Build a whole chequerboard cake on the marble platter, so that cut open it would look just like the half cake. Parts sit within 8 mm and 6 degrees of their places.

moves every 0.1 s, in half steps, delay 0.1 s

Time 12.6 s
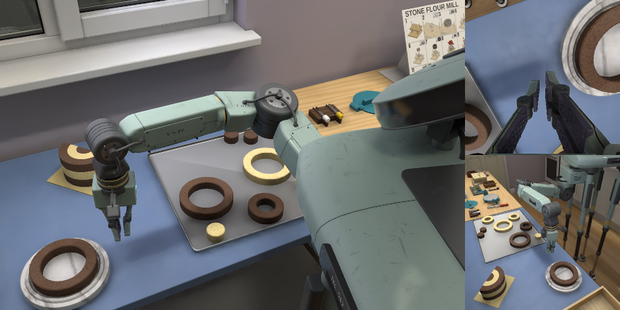C539 R449696430499600501401499483000e531640467

R601502556
R601502556
R601500556
R601500556
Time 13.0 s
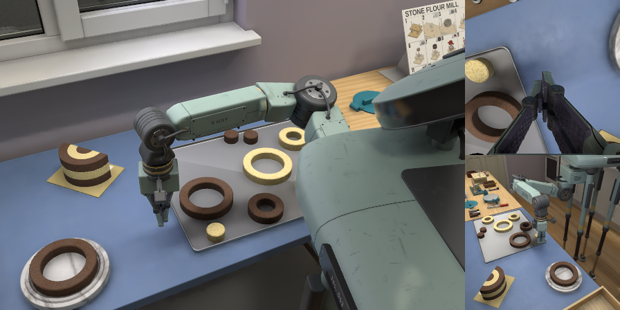C539 R467697440499600501401499483000e548640474

R603502555
R601502556
R601502556
R599500556
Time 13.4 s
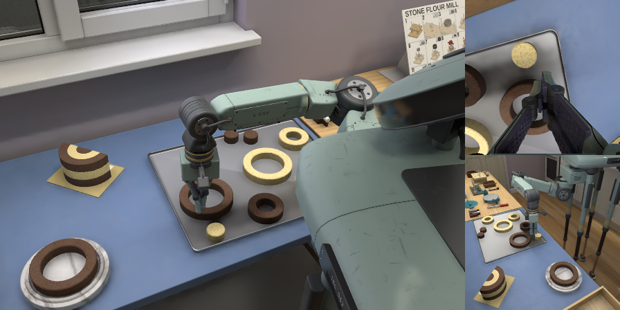C539 R489697451499600500401500483000e572642477

R599500556
R601500558
R603502555
R599502554
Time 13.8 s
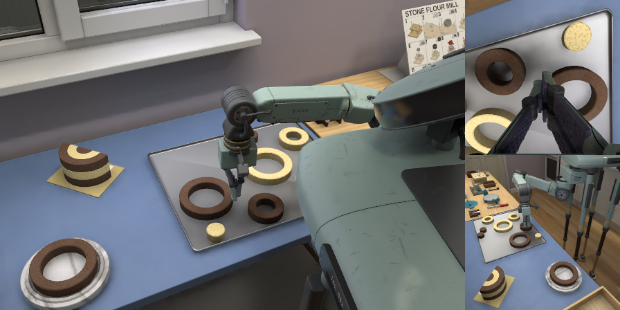C539 R510697462499600500401500483000e596646474

R601502556
R601500558
R601500556e588516450
R599500554e583488438
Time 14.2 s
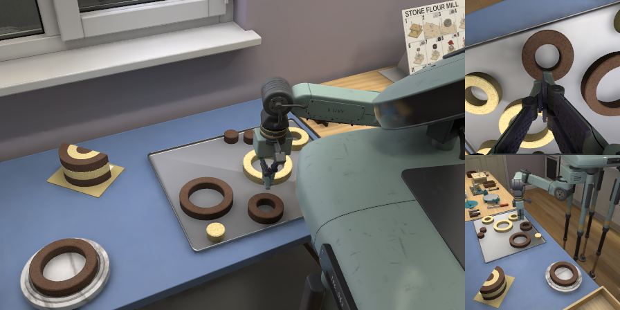C539 R533697475499600500401500483000e622652463

R599502554e575484437
R599504556e565502443
R592512552
R578518543
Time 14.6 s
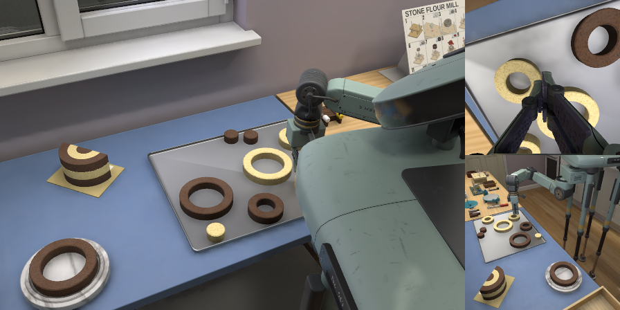C539 R551698485500600500401500483000e633651453

R553522530
R529522517
R508514506
hold
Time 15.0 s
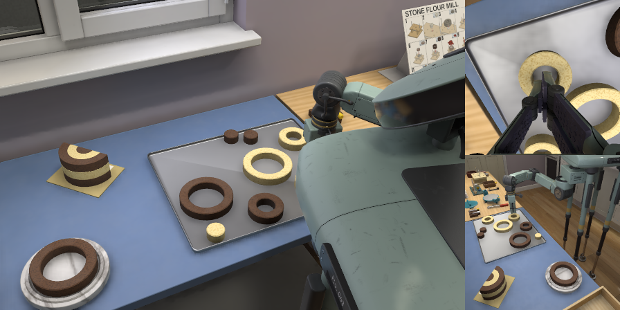C539 R561702490500600500401500483000e640655447

R500500500
hold
R500502500
R500514500
R498528500
R498534500
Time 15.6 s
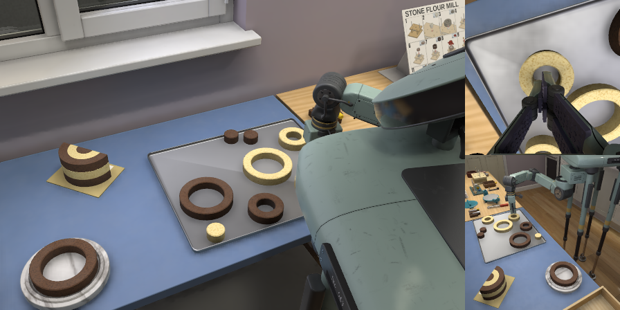C539 R561704490500600500401500483000e640657447

R500534500
R500528500
R500522500
R500512500
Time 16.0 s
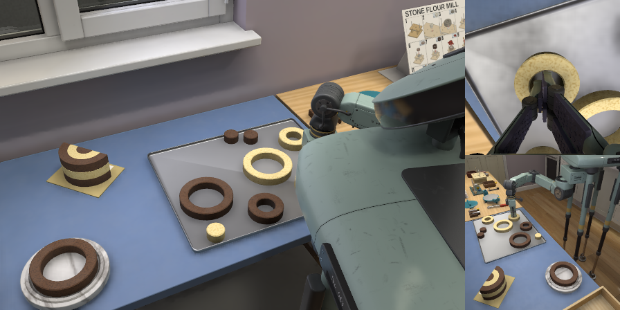C539 R561710490500600500401500483000e640659448

R500504500500500500510
hold
R500500500
hold
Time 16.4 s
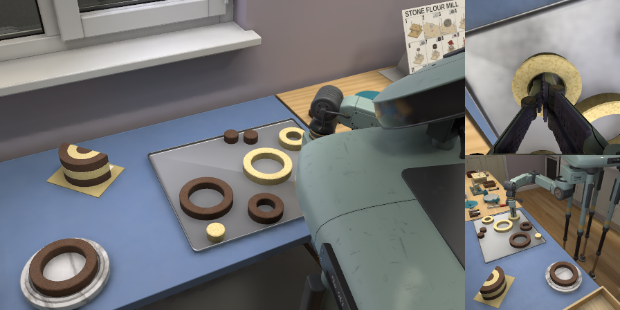C539 R561712490500600500401500483006e640660448

hold
hold
R500498500
R500494500
R500486500
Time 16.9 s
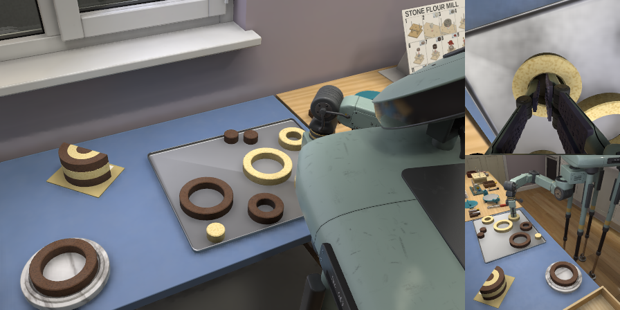C539 R561711490500600500401500483009e640660448

R500476500
R498460498
R494448496
R477454487
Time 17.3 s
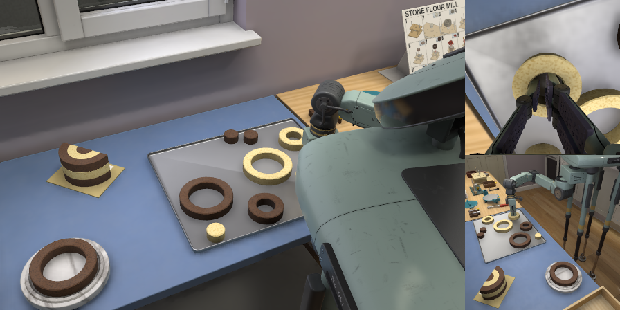C539 R561705490500600500401500483009e640656448

R461470480
R461484478
R471492483
R486496493
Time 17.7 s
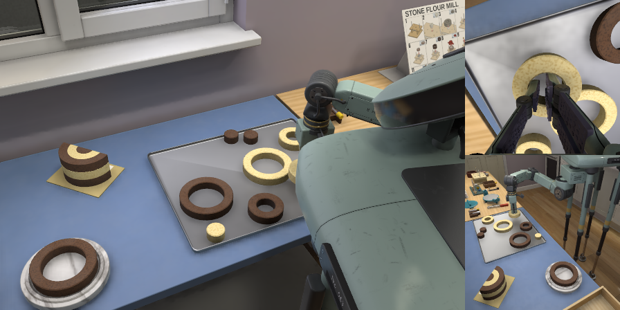C539 R555699486500600500401500483009e637653451

hold
hold
hold
R484498491
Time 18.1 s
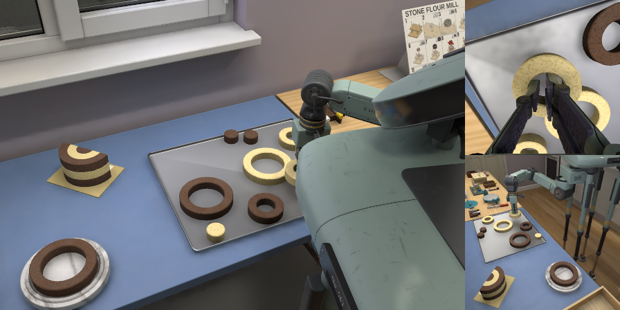C539 R553699485500600500401500483009e636652452

R465498480
R438496467
R422496455
R408496448
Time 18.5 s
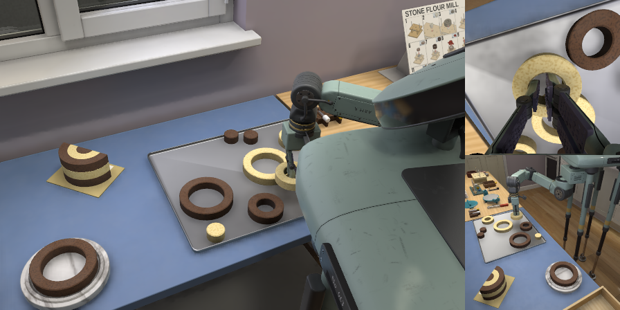C539 R542698479500600500401500483009e628649458

R403496446
R401496446
R401496446
R399494444
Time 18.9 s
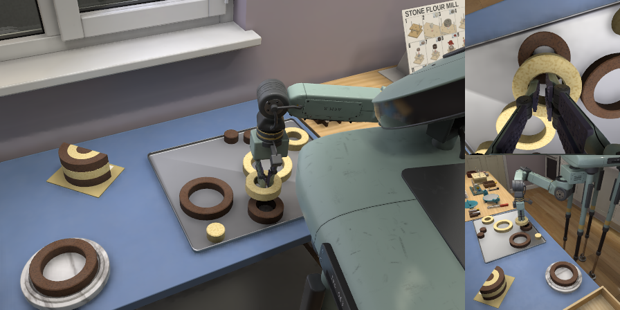C539 R524698470501600500401501483009e616645466

R401494444
R403496446
R401496446
R399494444
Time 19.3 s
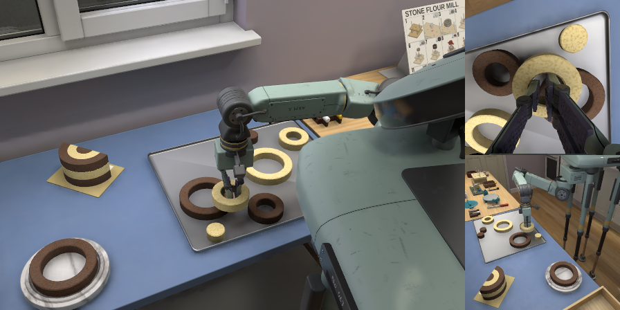C539 R500697457501600500401501483009e588639475

R401494444
R399494444
R401496446
R401496446e389506491
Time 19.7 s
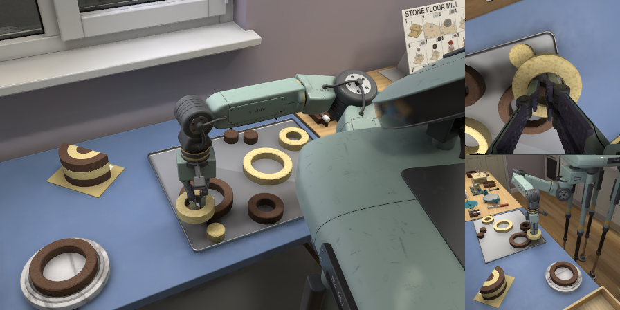C539 R482696447501600500401501483009e570637476

R399496444e387524489
R401496446
R399494444
R399494444
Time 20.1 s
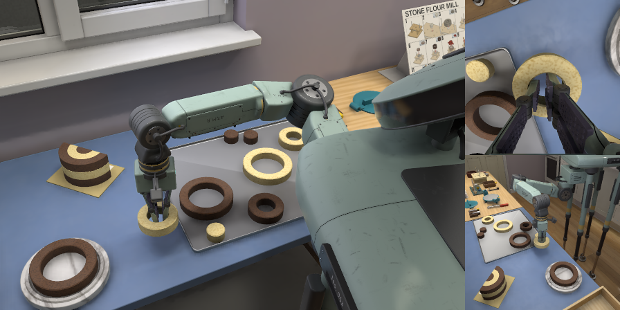C539 R458694435501600500401501483009e540639471

R401496446
R402496448
R402496448
R399496444
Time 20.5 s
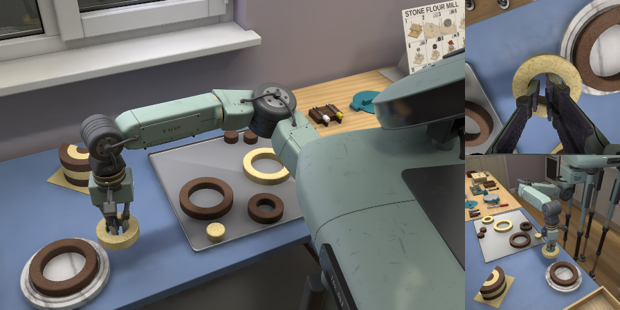C539 R440694425501600500401501483009e525639463

R401500446
R408506450
R420514458
R447520474
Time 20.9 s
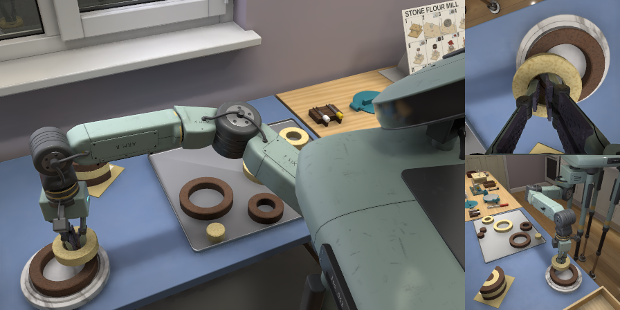C539 R421694414501600500401501483009e506642448

R471520487
R490514498
hold
hold
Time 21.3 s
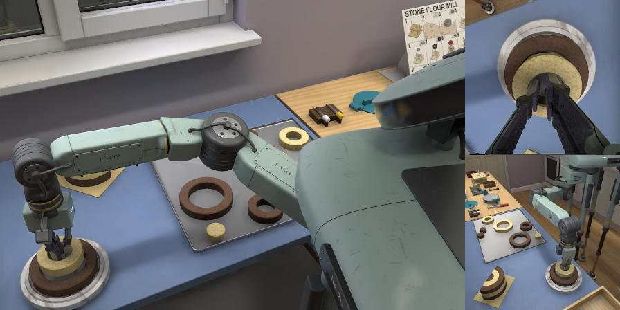C539 R415698411501600500401501483009e499645441

hold
R500510502
R498520502
R500526502
R500524502
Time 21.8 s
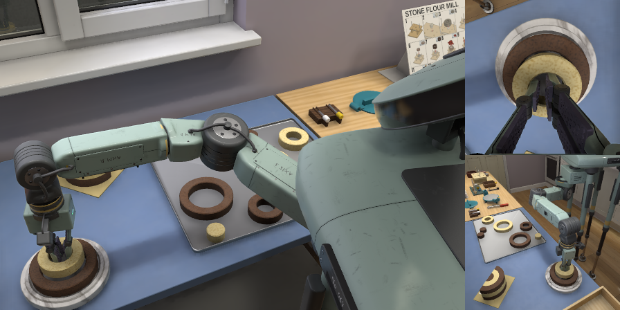C539 R415700411500600500401500483009e499646442

R500524500
R500524500
R500522500
R500516502
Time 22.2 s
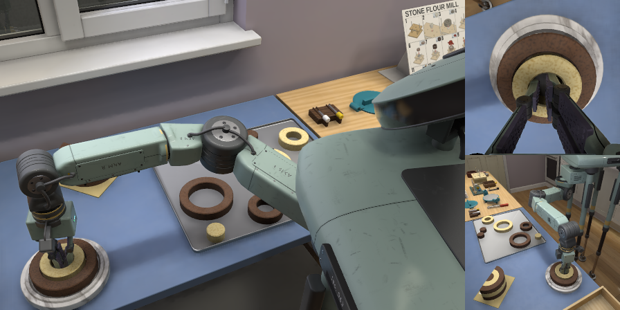C539 R415705411500600500401500483009e499649443

R500510500
hold
hold
hold
hold
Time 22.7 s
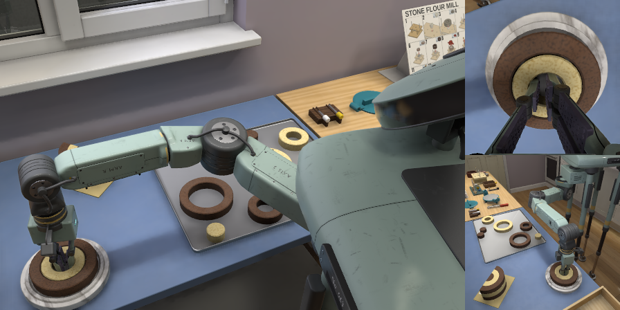C539 R415707411500600500401500483009e499649443

R500508500500500500495
R498512500500500500495
hold
R498502500
hold
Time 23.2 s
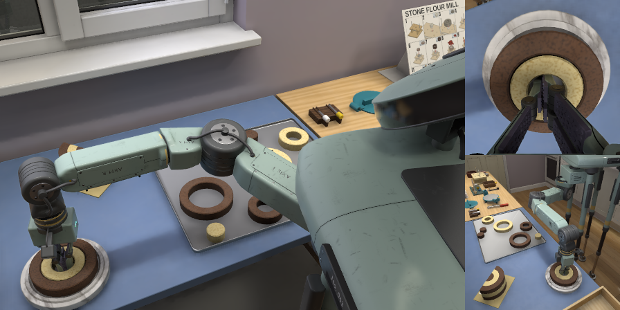C539 R414709411500600500401500483000e499650443

R500500500
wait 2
R500482500
R500464502
R506450508500502500500
R515454519500506500540
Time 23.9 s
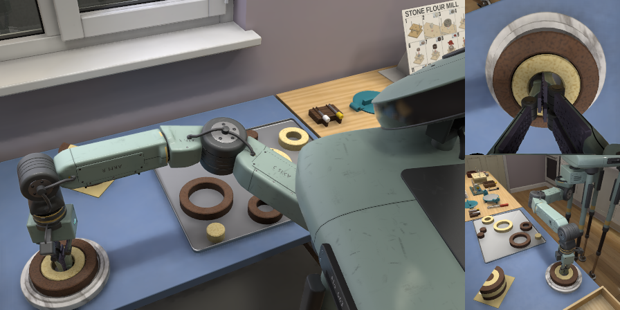C539 R414704412500600500401500483000e500647443

R530462547500510500540
R547476572500512500540
R560486591500516500540
R564494595500518500540
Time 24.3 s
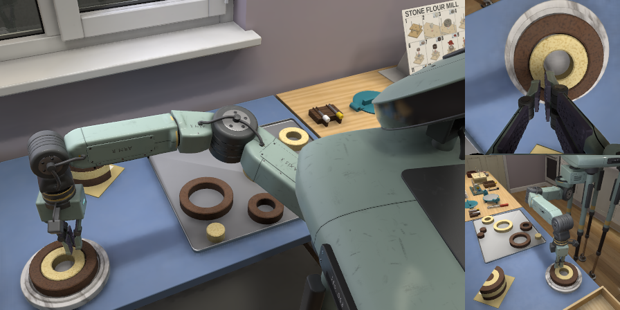C539 R422697422500600500400500491013e510643453

R564500597500518498538
R564500597500516498500
R564500597500516498500
R564500593500516500500
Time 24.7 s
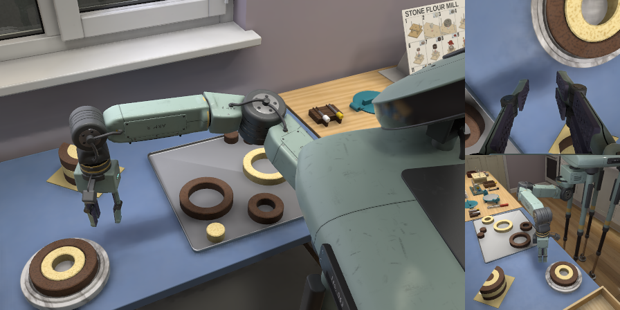C539 R434697440500600500400500502044e522642462

R564500595500518500500
R564500597500518500500
R564500597500518498500
R564502595500516498500
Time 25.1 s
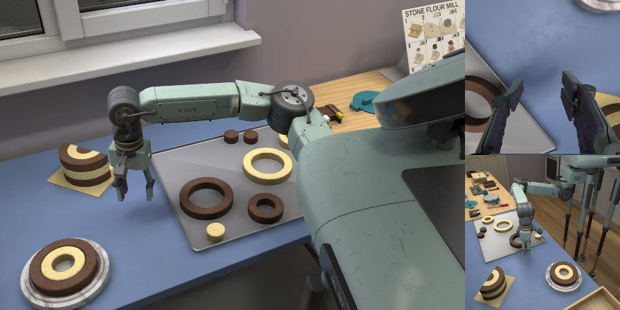C539 R448696460499600500401499514056e538642471

R564502595500516498500
R564500597500518500500
R565500599500518500500
R564500597500518500500
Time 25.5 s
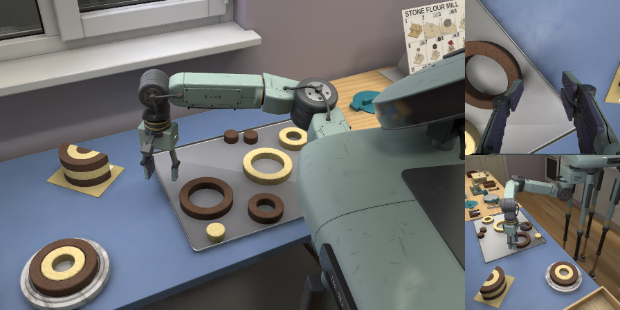C539 R461697479500600500403500526056e551642475

R564502595500516498500
R564500597500516498500
R564500597502516500500
R566500597502518500500
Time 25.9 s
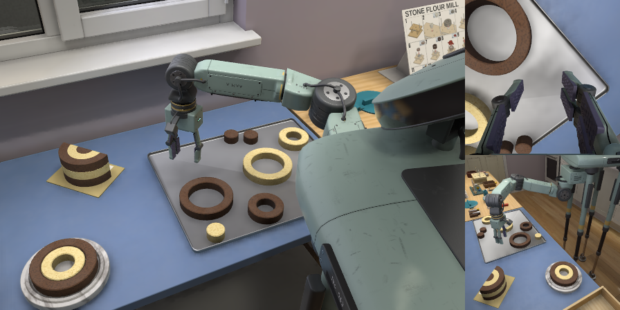C539 R477697502500600499408500539056e564644478

R564500595502518500500
R564500597500518500500
R564502595500516500500
R564504595502516500500
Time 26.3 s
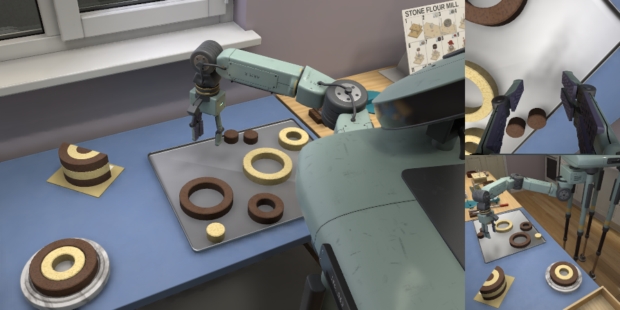C539 R489697520500600500413500549056e569645478

R560512589502516498500
R552518578502514498500
R534522552500510500500
R515520527502506500500
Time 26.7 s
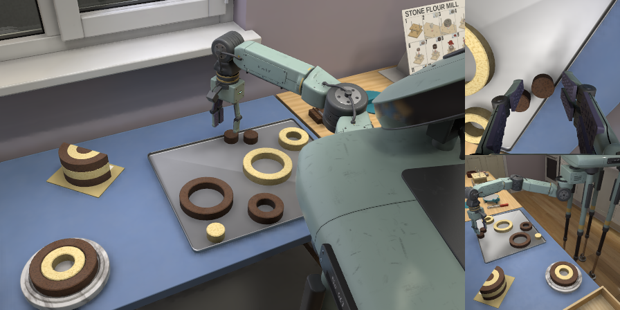C539 R502699538500600500419500559056e569648479

R504514510
hold
hold
hold
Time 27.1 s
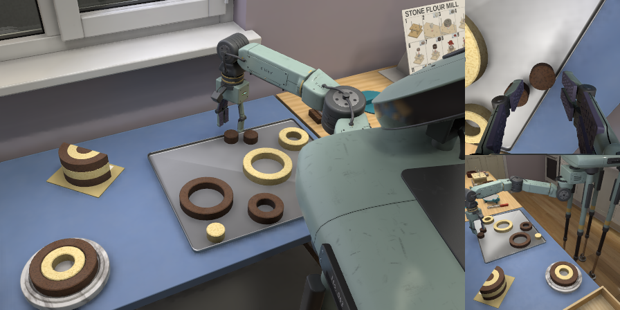C539 R504702541500600500421500561056e569649479

hold
R500510500
R500520500
R500528500
R498526500
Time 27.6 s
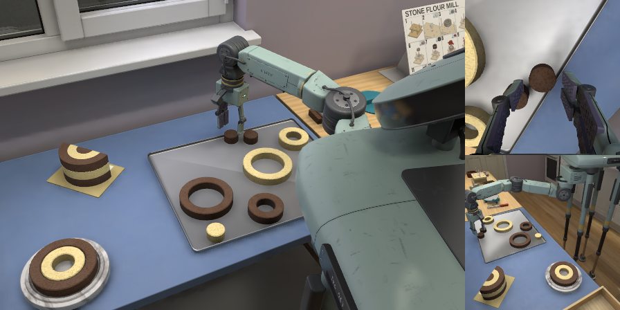C539 R504704541500600500421500561056e569650479

R500522498
R500516498
hold
hold
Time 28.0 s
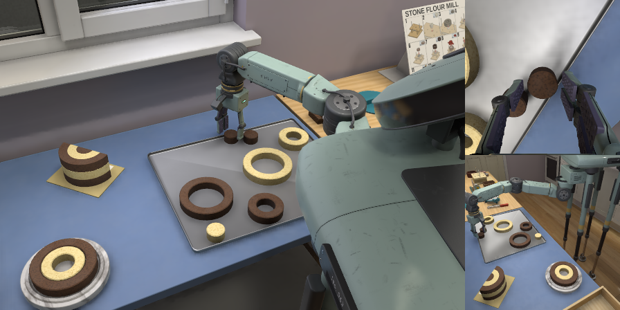C539 R504709541500600500421500561056e570652480

R500500500500500500488
hold
hold
hold
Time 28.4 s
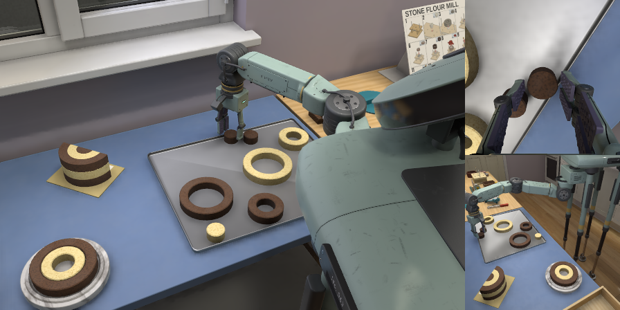C539 R504709541500600500421500561045e570652480

hold
hold
R500500500500500500497
R500500500500500500496
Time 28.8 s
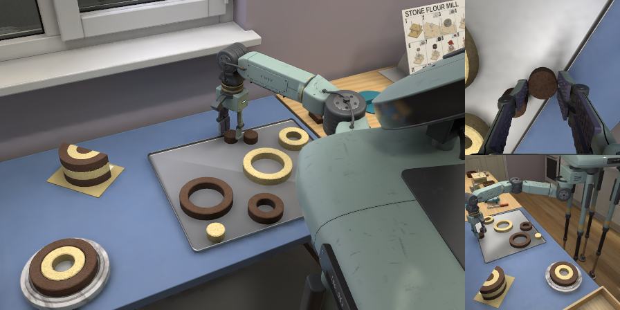C539 R504709541500600500421500561044e570652480

R500500500500500500509
R500500500500500500490
R500500500500500500510
hold
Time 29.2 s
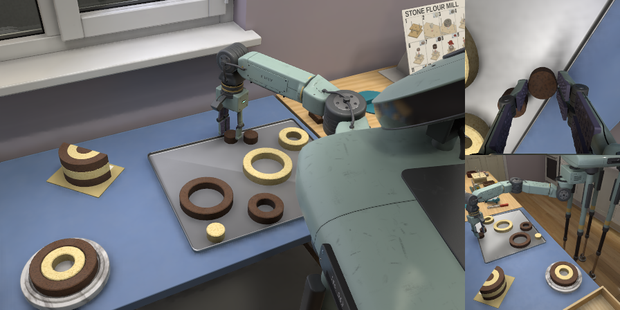C539 R504709541500600500421500561043e570652480

hold
R500500500500500500496
hold
hold
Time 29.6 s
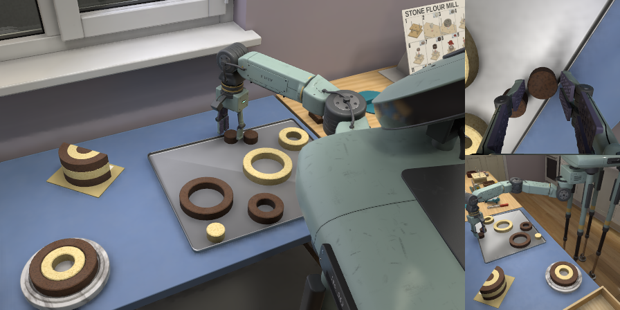C539 R504709541500600500421500561049e570652480

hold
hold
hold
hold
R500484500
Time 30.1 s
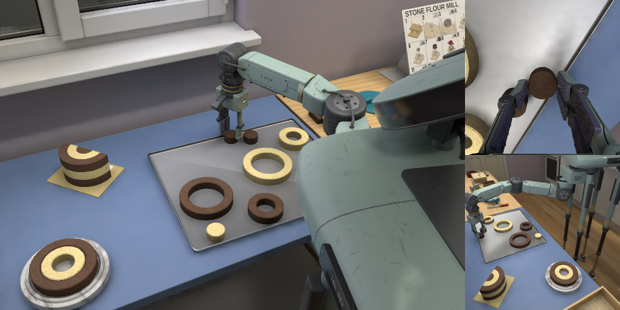C539 R504709541500600500421500561043e570652480

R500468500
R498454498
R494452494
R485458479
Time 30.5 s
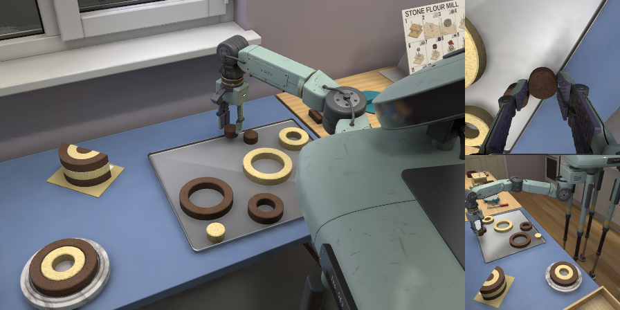C539 R503701541500600500421500561044e569649479

R476468463
R476482463
R481490473
hold
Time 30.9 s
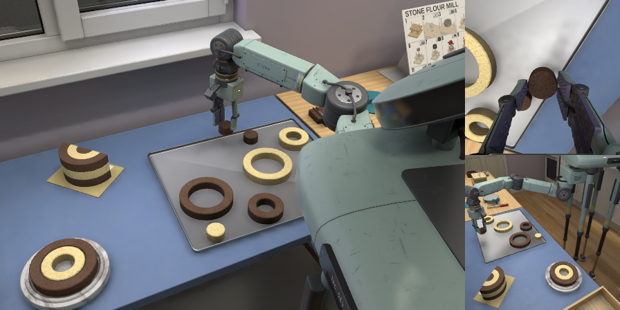C539 R499696535500600501421500561044e569646478

hold
R500500500
hold
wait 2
R489500484
